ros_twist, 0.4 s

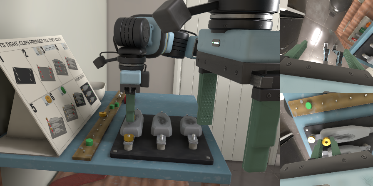R 562 -145 82, 0 0 -100, -17 -99 0, 24. L 492 207 183, 0 0 -100, 0 -100 0, 110. Base. Camera 640 464 303, -16 -95 -25, -99 15 3

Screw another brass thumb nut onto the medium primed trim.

right_twist: {linear: {x: -0.118, y: 0.094, z: -0.001}, angular: {x: 0.00, y: 0.00, z: 1.90}}
right_gripper: {position: 0.000}
left_twist: {linear: {x: 0.000, y: 0.000, z: 0.000}, angular: {x: 0.00, y: 0.00, z: 0.00}}
left_gripper: {position: 0.110}
cmd_vel: {linear: {x: 0.000, y: 0.000}, angular: {z: 0.000}}
